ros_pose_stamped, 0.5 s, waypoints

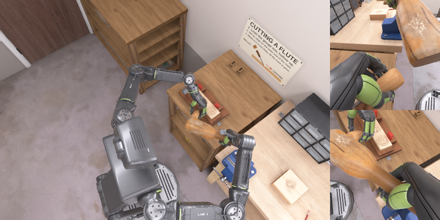R 482 -26 1059, -43 -6 -90, 59 74 -33, 0, tips 17 48 120, 21 55 125, 6 43 121, -11 43 119, -27 50 109. L 451 204 973, -38 -36 -85, -66 75 -3, 32, tips 14 -22 124, 21 -70 125, 4 -69 125, -13 -65 122, -27 -66 109. Base. Camera 94 -264 2278, 14 39 -91, 93 -38 -2
right_pose: {position: {x: 0.4822, y: -0.0260, z: 1.0586}, orientation: {x: -0.345, y: -0.912, z: 0.105, w: 0.196}}
right_gripper: {position: 0.0000}
right_thumb: {thumb_x: 0.0175, thumb_y: 0.0485, thumb_z: 0.1199}
right_index: {index_x: 0.0212, index_y: 0.0549, index_z: 0.1246}
right_middle: {middle_x: 0.0061, middle_y: 0.0435, middle_z: 0.1205}
right_ring: {ring_x: -0.0110, ring_y: 0.0429, ring_z: 0.1189}
right_little: {little_x: -0.0268, little_y: 0.0497, little_z: 0.1085}
left_pose: {position: {x: 0.4514, y: 0.2039, z: 0.9734}, orientation: {x: 0.333, y: -0.903, z: 0.109, w: 0.249}}
left_gripper: {position: 0.0321}
left_thumb: {thumb_x: 0.0143, thumb_y: -0.0223, thumb_z: 0.1243}
left_index: {index_x: 0.0215, index_y: -0.0700, index_z: 0.1252}
left_middle: {middle_x: 0.0040, middle_y: -0.0689, middle_z: 0.1248}
left_ring: {ring_x: -0.0129, ring_y: -0.0647, ring_z: 0.1219}
left_little: {little_x: -0.0273, little_y: -0.0661, little_z: 0.1089}
base: {forward: 0.0000, left: 0.0000, turn_left: 0.000}

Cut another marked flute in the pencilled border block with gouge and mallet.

right_pose: {position: {x: 0.4577, y: -0.0499, z: 1.0799}, orientation: {x: -0.295, y: -0.924, z: 0.104, w: 0.222}}
right_thumb: {thumb_x: 0.0200, thumb_y: 0.0807, thumb_z: 0.0982}
right_index: {index_x: 0.0182, index_y: 0.0239, index_z: 0.1056}
right_middle: {middle_x: 0.0054, middle_y: 0.0396, middle_z: 0.1180}
right_ring: {ring_x: -0.0110, ring_y: 0.0428, ring_z: 0.1188}
right_little: {little_x: -0.0272, little_y: 0.0483, little_z: 0.1086}
left_pose: {position: {x: 0.4501, y: 0.2018, z: 0.9747}, orientation: {x: 0.334, y: -0.903, z: 0.108, w: 0.249}}
left_gripper: {position: 0.0170}
left_thumb: {thumb_x: 0.0177, thumb_y: -0.0594, thumb_z: 0.1103}
left_index: {index_x: 0.0207, index_y: -0.0496, index_z: 0.1191}
left_middle: {middle_x: 0.0047, middle_y: -0.0582, middle_z: 0.1213}
left_ring: {ring_x: -0.0120, ring_y: -0.0590, ring_z: 0.1199}
left_little: {little_x: -0.0272, little_y: -0.0661, little_z: 0.1089}
base: {forward: -0.0004, left: -0.0006, turn_left: 0.000}
